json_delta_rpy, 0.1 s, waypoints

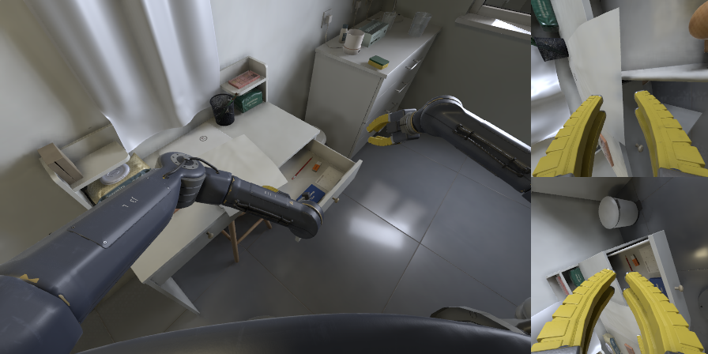R 674 -446 283, 59 24 -77, -78 -6 -62, 13. L 545 -46 127, 69 42 -59, -50 -30 -81, 49. Camera 94 -8 844, 61 -6 -79, -10 -99 0

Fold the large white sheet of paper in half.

{"right": {"position": {"x": 14.0, "y": -11.3, "z": -9.0}, "rotation": {"roll": -1.6, "pitch": -2.5, "yaw": 6.3}, "grip": 0.06}, "left": {"position": {"x": 0.1, "y": 0.2, "z": 0.2}, "rotation": {"roll": -0.1, "pitch": 0.0, "yaw": 0.0}, "grip": 0.44}}
